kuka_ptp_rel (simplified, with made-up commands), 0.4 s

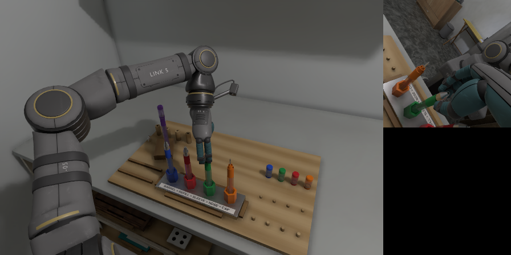R joints 126 -61 94 87 29 111 125, 401 -20 958, -2 -2 -100, -95 -31 3, 15, tips 13 25 104, 21 53 105, 5 53 105. Torso joints 493. Base. Camera 23 -215 1354, 69 42 -59, 46 -89 -9

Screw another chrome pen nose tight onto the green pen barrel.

PTP_REL {A1 -8.92, A2 2.91, A3 -1.41, A4 6.65, A5 -6.58, A6 -11.33, A7 -13.45}
GRIP(17.1)
SET_index({index_x -1.0, index_y 0.6, index_z 0.0})
